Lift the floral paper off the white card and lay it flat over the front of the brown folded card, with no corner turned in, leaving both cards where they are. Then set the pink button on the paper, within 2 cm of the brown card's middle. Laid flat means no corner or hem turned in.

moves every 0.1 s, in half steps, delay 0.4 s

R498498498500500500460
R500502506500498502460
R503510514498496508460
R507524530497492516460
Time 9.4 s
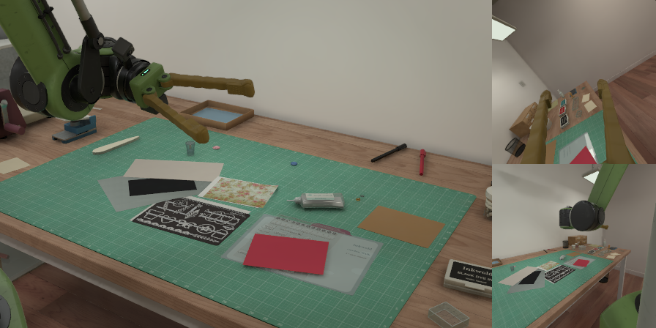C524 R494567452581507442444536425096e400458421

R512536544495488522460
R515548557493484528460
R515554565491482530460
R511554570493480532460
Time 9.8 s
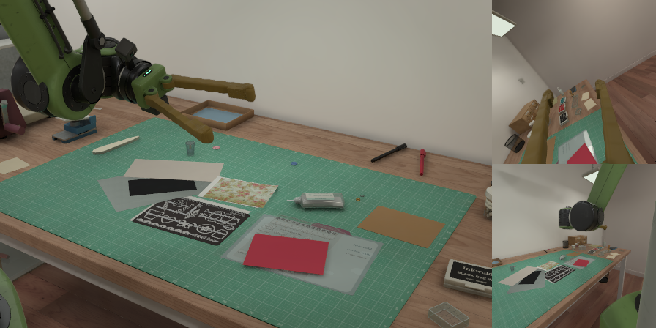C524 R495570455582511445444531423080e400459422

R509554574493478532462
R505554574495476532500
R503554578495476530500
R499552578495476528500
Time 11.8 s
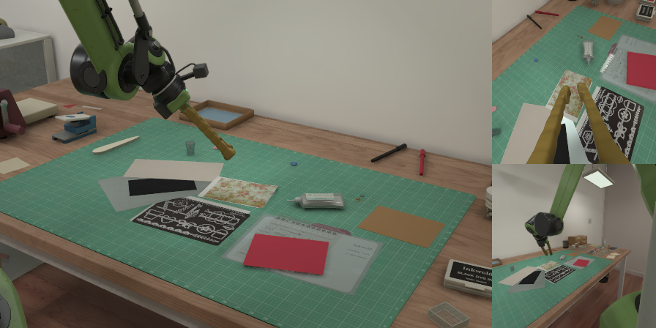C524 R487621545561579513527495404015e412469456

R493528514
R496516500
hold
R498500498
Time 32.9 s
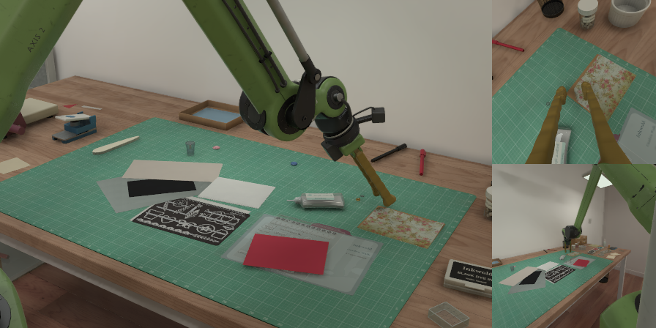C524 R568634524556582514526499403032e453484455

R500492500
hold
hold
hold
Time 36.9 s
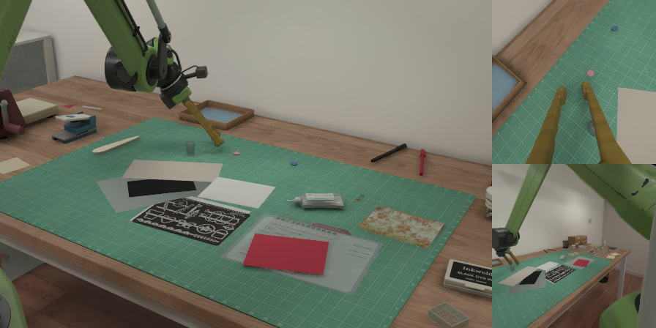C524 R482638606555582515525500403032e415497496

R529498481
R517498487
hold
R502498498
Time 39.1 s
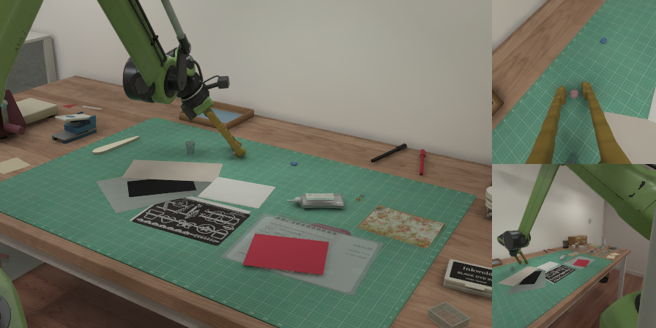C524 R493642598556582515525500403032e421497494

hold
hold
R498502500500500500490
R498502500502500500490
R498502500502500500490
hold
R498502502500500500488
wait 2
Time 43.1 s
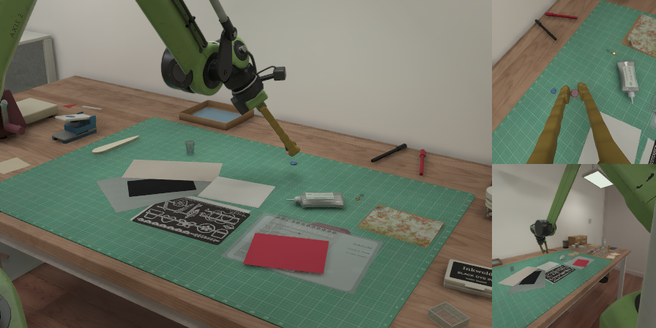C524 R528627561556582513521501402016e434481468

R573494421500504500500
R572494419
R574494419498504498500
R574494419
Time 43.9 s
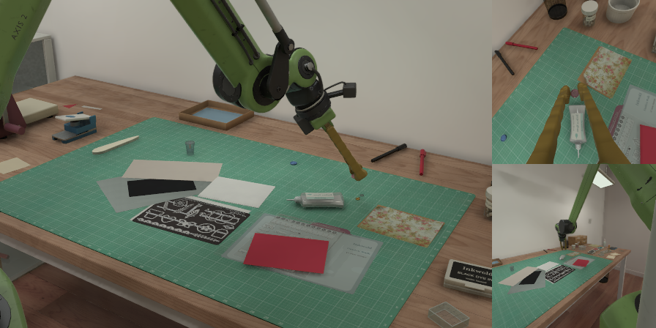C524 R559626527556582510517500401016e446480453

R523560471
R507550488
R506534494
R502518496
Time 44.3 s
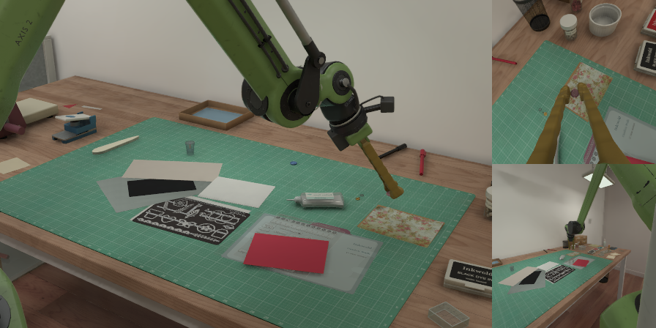C524 R574632511556582510517500401016e455483450

R500510498
hold
hold
R498498500500500500514
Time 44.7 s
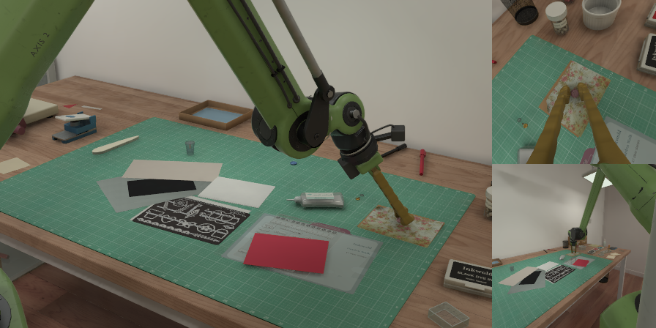C524 R575640510557582510517500401016e461488453

R498496500
hold
hold
hold
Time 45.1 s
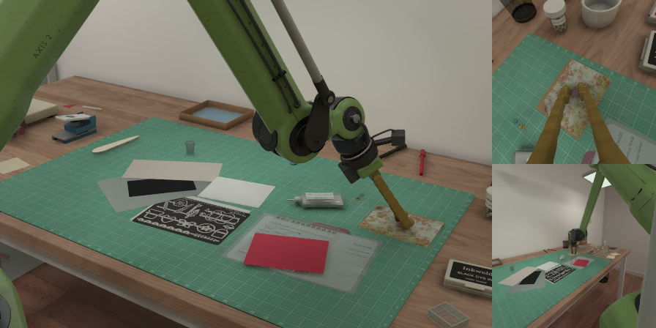C524 R575641509557582509516500401016e461488453

hold
hold
R498490500
R498484500
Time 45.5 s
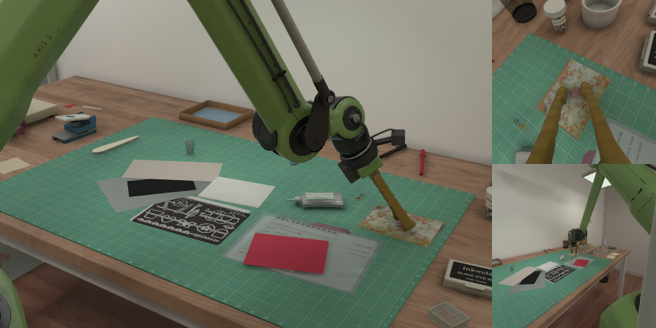C524 R575641509557582509516500401030e461488453

R498472498
R500460498
R500446500
R500440500
R500440500
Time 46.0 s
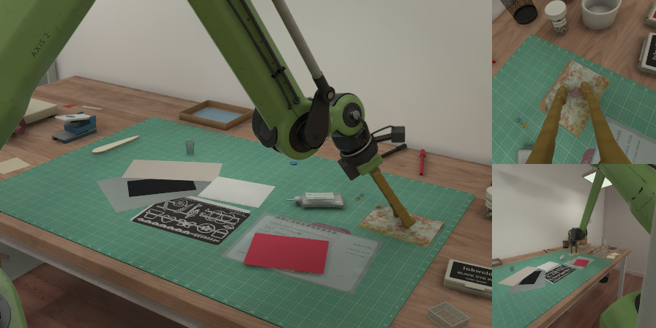C524 R575637509557582509516500401030e459487452

R498446498
R498454498
R500464500
R500474500
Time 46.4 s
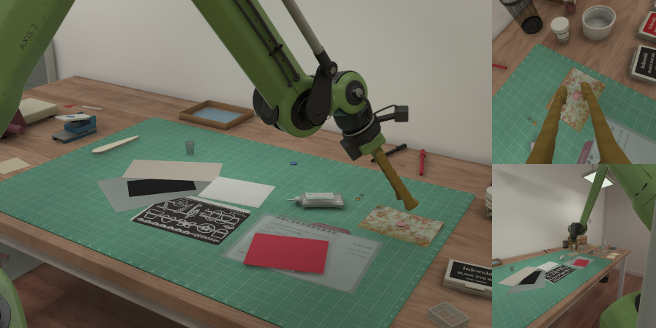C524 R576627510556582509516500401030e453481448

R498482500
hold
hold
hold
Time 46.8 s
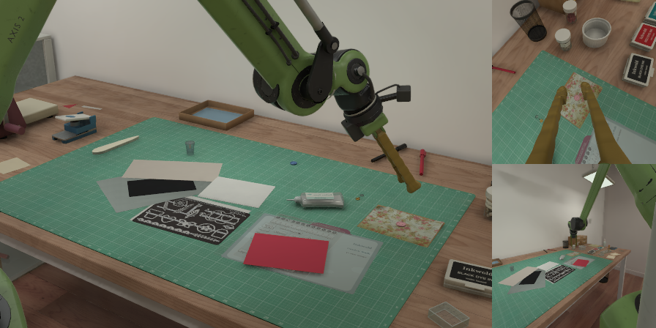C524 R576619509556582509516500401030e449478445

hold
hold
hold
hold
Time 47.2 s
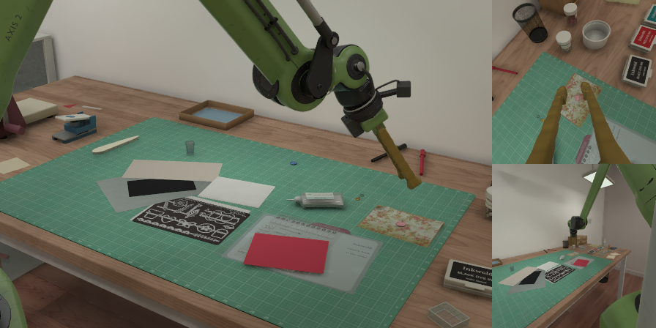C524 R575619509557582509516500401030e449477445

hold
hold
hold
hold
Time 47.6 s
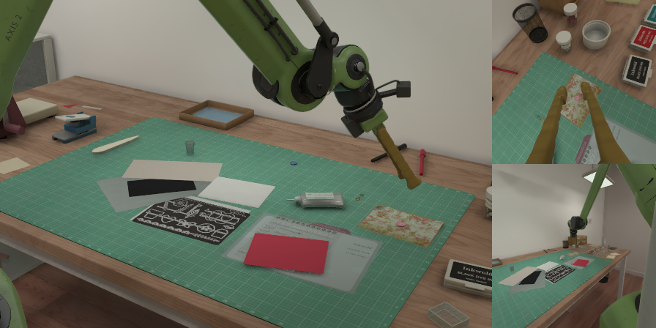C524 R575619509557582509516500401030e449477445

hold
hold
hold
hold
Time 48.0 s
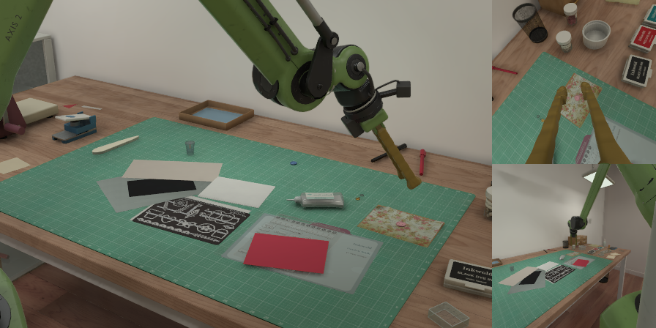C524 R575619509557582509516500401030e449477445

done
